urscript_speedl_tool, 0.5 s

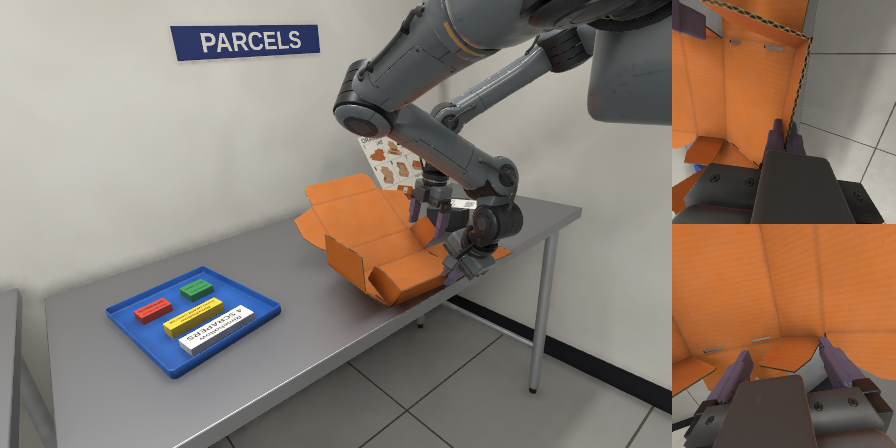R 213 413 991, -16 98 6, -50 -14 86, 94. L 217 454 776, -28 82 49, 41 57 -71, 7. Base. Camera 490, -3 36 93, 100 9 0

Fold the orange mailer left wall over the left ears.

speedl(in_tool([-0.004, -0.045, -0.021, 0.11, -0.08, 0.02]), a=5) # right
rq_move(0) # right
speedl(in_tool([0.000, -0.042, 0.010, -1.02, 0.00, 0.00]), a=5) # left
rq_move(254) # left
set_base([0.000, 0.000, 0.000])
